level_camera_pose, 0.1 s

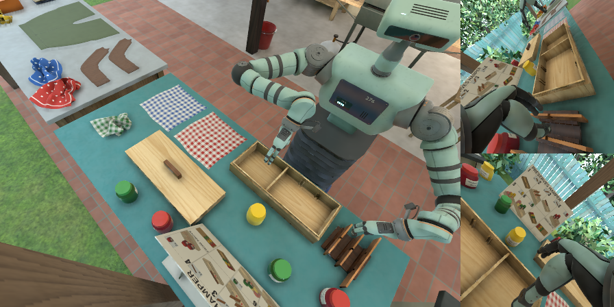R 219 666 449, 0 100 0, -68 0 -73, 81, tips 13 -10 103, 18 89 104, 3 90 105. L 508 743 187, 0 100 1, 99 0 -13, 25, tips 12 -21 104, 18 -58 105, 4 -59 106. Base. Camera 1646, 6 83 55, 100 -7 0
R555667362500600500432500427081t500500500i500500500m500500500 L627686297500600501599500487025t500500500i500500500m500500500 B500500500

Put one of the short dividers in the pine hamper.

L624688296500600500596500473026t500501500i500499500
